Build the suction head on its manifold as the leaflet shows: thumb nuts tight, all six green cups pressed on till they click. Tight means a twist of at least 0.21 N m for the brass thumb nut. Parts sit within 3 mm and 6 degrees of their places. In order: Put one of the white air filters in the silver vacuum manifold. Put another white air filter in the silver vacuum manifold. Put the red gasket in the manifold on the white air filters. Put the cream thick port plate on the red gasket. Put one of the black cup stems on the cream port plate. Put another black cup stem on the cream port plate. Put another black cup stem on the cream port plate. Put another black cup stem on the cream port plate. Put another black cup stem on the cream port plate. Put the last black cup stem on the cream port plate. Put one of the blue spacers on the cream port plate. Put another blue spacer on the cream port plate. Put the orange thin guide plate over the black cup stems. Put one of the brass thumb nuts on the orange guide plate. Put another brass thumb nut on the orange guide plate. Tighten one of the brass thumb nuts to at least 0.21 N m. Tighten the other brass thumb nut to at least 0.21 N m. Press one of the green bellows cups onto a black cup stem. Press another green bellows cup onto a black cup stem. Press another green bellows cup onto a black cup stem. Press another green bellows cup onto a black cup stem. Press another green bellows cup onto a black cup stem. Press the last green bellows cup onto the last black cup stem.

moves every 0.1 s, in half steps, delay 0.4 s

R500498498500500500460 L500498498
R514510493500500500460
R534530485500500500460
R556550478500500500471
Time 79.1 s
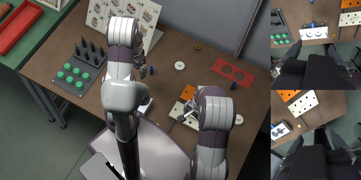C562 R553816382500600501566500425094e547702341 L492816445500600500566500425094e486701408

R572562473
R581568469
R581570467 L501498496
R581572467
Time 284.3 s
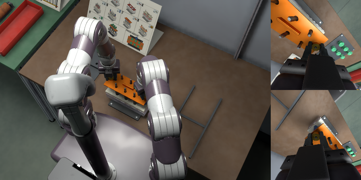C562 R503849429500600501411500455027e509734390 L463848454500600501400500501029e455726429

R501498496500390500500 L501498496500390500500
R501498496500390500500 L501498496500390500500
R500498498500390500500 L500496498498390500500
R500498498500392500500 L500496498498392500500
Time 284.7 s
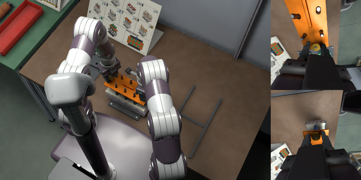C562 R503849429500600501473501404040e509734390 L463848454501600501432502427040e455726429

R500498498500392500500 L501498496500390500500
R501498496500390500500 L501500496500390500500
R501498496502390500500 L501498496500390500500
R501498496502390500500 L500498498500390498500
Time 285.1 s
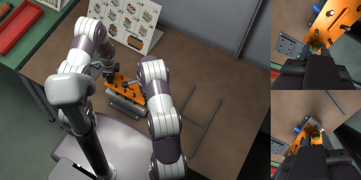C562 R503849429499600501542501409040e509734390 L463848454500600501496501400040e455726429

R500498498500390500500 L500498498500390498500
R500498498500390498500 L501498496500390500500
R500500498500390498500 L501498496500392500500
R501500496500392500500 L500498498500390500500
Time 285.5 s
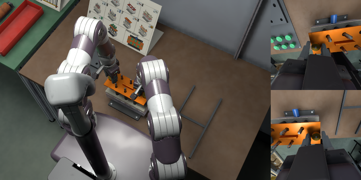C562 R503849429499600501598501478040e509734390 L463848454500600501577500436040e455726429

R501498496500392500500 L500498498500390498500
R501498496500390500500 L500498498500390498500
R500498498500390500500 L501498496500390500500
R500498498502390500500 L501498496500390500500
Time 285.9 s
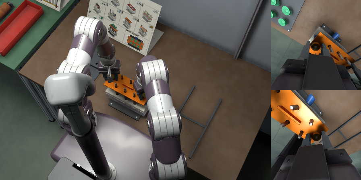C562 R503849429500600501588500547040e509734390 L463848454500600501600500502040e456726429

R502498498502392500500 L500498498500392500500
R501498496500392500500 L500498498500390498500
R501498496500390500500 L501498496500390498500
R500498498502390500500 L501498496500390500500
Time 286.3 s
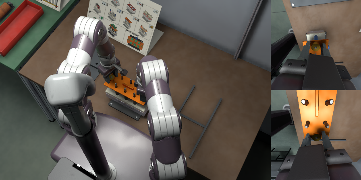C562 R503849429500600500527500596040e509734390 L463848454500600501567499574040e456726429

R500498498502390500500 L500496498500392500500
R501498496502390500500 L502498498500392500500
R501498496500398500500 L500498498500398500500
R500498498500436498500 L501498496500434500500
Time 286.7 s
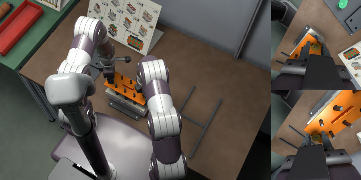C562 R503849429499600500449499586040e509734390 L463848454501600501492499600040e455726429

R500498498
hold
hold
R501500496500546502460 L500498498502546500460
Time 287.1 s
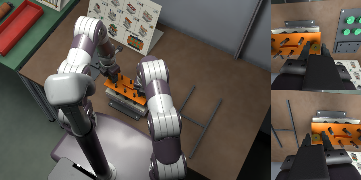C562 R503849429499600501403499524040e509734390 L463848454500600501424500565040e455726430

R500500498500590502500 L500498498502590500500
R500498498500608500500 L501498496500608500500
R500498498500610500500 L501498496500610500500
R500498498500610500500 L500498498500610500500
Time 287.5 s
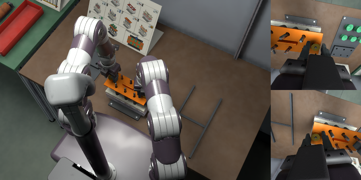C562 R503849429500600501401500517040e509734390 L463848454500600501420500559040e456726429

R500498498500610500500 L500498498500610502500
R500498498500610500500 L500498498502610502500
R500498498500610500500 L500498498502610500500
R501498496500610500500 L500498498500610500500
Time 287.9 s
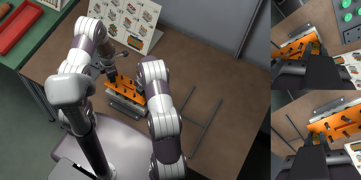C562 R503849429499600501435499576027e509734390 L463848454501600501476499597029e455726429

R501498496500610500500 L500498498500610500500
R501498496500610500500 L500498498502610500500
R501498496500610500500 L500498498502610500500
R501498496500610500500 L500498498502610500500
